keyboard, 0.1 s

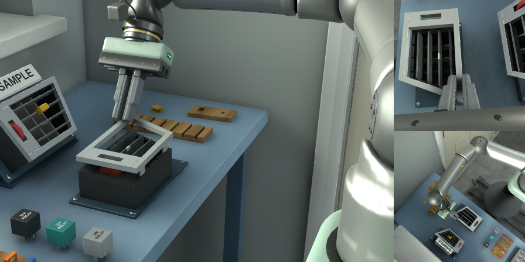R -112 398 959, -20 83 -52, -93 1 37, 8. Base. Camera 487, 1 41 91, 100 -2 0

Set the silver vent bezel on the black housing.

> f1 x8
